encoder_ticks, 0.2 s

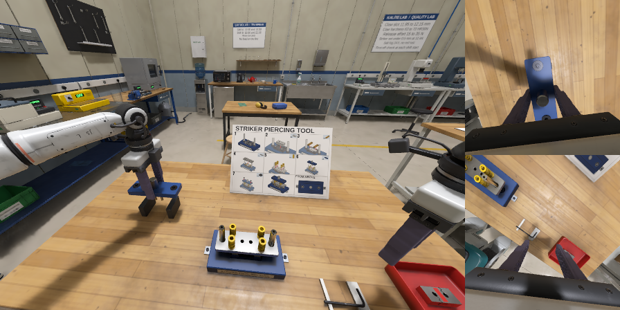R joints 102 69 -83 119 -77 104 -158, 370 -307 180, 0 0 -100, 50 -87 0, 70. L joints 96 48 -91 79 -87 94 -58, 539 323 117, 0 0 -100, 100 2 0, 58. Torso joints 386. Base. Camera 161 11 499, 85 9 -51, 11 -99 0
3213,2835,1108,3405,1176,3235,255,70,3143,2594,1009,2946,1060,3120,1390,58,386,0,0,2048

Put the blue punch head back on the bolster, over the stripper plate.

3213,2838,1109,3408,1177,3235,254,70,3185,2572,1012,3005,1091,3149,1472,48,385,0,0,2048
